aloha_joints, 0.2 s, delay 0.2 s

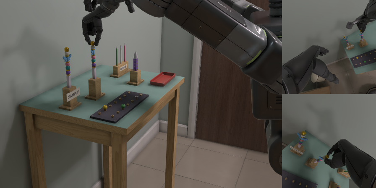R joints 123 30 -111 75 -97 66 -123, 666 -195 214, 0 0 -100, 99 -17 0, 3, tips 15 34 125, 16 61 125, 7 44 74, -10 40 66, -22 41 59. L joints 131 24 -82 90 87 -96 66, 502 54 377, 0 0 -100, -100 0 0, 96, tips 15 12 123, 21 -106 124, 4 -106 125, -13 -107 122, -28 -104 102. Torso joints 206. Camera 155 1012 507, 24 -90 -36, -96 -26 1
[2.289, 0.414, -1.439, 1.578, 1.518, -1.681, 1.159, 1.00, 0.015, 0.012, 0.123, 0.021, -0.106, 0.124, 0.004, -0.106, 0.125, -0.013, -0.107, 0.122, -0.028, -0.104, 0.102, 2.148, 0.530, -1.945, 1.309, -1.700, 1.147, -2.151, 0.04, 0.015, 0.034, 0.125, 0.016, 0.061, 0.125, 0.007, 0.044, 0.074, -0.010, 0.040, 0.066, -0.022, 0.041, 0.059, 0.206]

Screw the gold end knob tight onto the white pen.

[2.289, 0.414, -1.439, 1.578, 1.518, -1.681, 1.159, 1.00, 0.015, 0.012, 0.123, 0.021, -0.106, 0.124, 0.004, -0.106, 0.125, -0.013, -0.107, 0.122, -0.028, -0.104, 0.102, 2.148, 0.530, -1.945, 1.308, -1.699, 1.148, -2.151, 0.08, 0.007, 0.032, 0.125, 0.023, 0.063, 0.125, 0.007, 0.044, 0.074, -0.010, 0.040, 0.065, -0.021, 0.041, 0.059, 0.206]
